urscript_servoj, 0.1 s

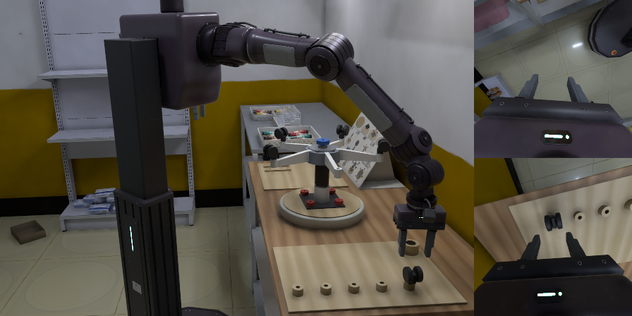R joints 72 88 -142 53 -23 36 -139, 171 -740 114, 3 4 -100, -61 79 1, 52. L joints 103 55 -126 78 -66 12 -135, 520 416 253, 0 0 -100, -93 -37 0, 59. Torso joints 852. Base. Camera -868 -1112 693, 70 65 -30, 68 -74 -3
servoj([1.2620, 1.5380, -2.4721, 0.9317, -0.4086, 0.6246, -2.4341]) # right
rq_move(134) # right
servoj([1.7969, 0.9668, -2.2017, 1.3589, -1.1567, 0.2129, -2.3634]) # left
rq_move(118) # left
set_torso([0.852])
set_base([0.000, 0.000, 0.0000])

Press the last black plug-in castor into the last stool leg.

servoj([1.1697, 1.5098, -2.5122, 0.9068, -0.2378, 0.6567, -2.4661]) # right
set_base([0.000, 0.000, -0.0001])
